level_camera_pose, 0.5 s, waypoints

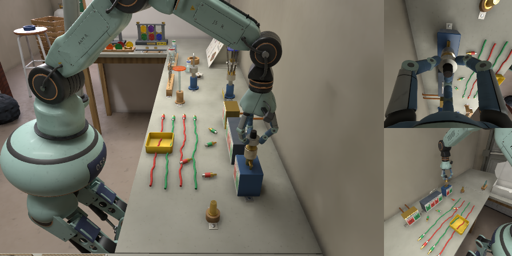R 176 431 663, 0 100 0, -90 -1 43, 32, tips 0 -24 146, 21 12 146, -20 12 145. Camera 618, 0 52 86, 100 0 0
R544608416500600500410499543032t500500500i500500500m500500500

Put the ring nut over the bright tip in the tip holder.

R540593410500600500412500548017t500517493i480486488m518490491
